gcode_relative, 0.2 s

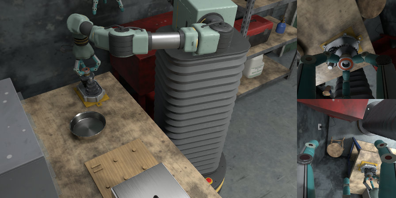R 388 -351 1187, 0 0 -100, 0 100 0, 142, tips 0 -82 147, 71 41 147, -71 41 147. L 547 -48 1020, 0 1 -100, 30 -95 -1, 34, tips 0 24 132, 22 -13 132, -21 -13 132. Base. Camera 565 1104 1812, -20 -73 -65, -97 26 1

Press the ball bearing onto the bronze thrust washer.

T2 G91 G1 X-0.1 Y-0.1 Z-5.2 A0.0 B0.0 C0.0 S19.2
